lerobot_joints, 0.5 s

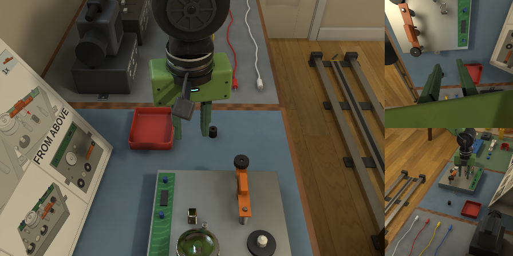R joints -6 37 97 0 46 85, 870 78 127, 0 0 -100, 98 19 0, 33. Torso joints 531. Base. Camera 851 473 540, 3 -70 -71, -100 -3 -1
{"j1.pos": -5.5, "j2.pos": 36.9, "j3.pos": 97.3, "j4.pos": -0.4, "j5.pos": 45.7, "j6.pos": 85.1, "grip.pos": 32, "t1.pos": 531.2, "forward.pos": 0.0, "left.pos": 0.0, "turn_left.pos": 0.0}

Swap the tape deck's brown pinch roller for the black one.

{"j1.pos": -6.9, "j2.pos": 33.4, "j3.pos": 106.0, "j4.pos": 0.0, "j5.pos": 40.7, "j6.pos": 130.2, "grip.pos": 32, "t1.pos": 531.2, "forward.pos": -0.1, "left.pos": -0.2, "turn_left.pos": 0.0}
